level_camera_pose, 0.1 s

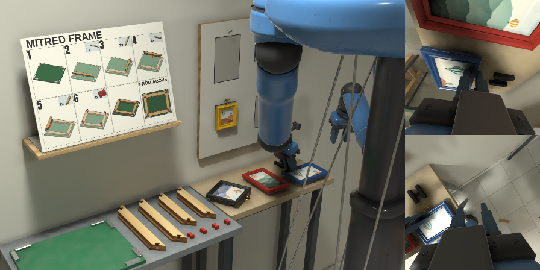R 525 817 1843, -2 94 34, 98 -6 21, 36. L 344 910 1787, 32 92 22, -57 0 82, 15. Camera 946, 1 40 92, 100 -1 0
R631704711498594534598494521036 L586728697532592522443500582015

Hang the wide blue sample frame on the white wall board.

L586723697531592524443498582000
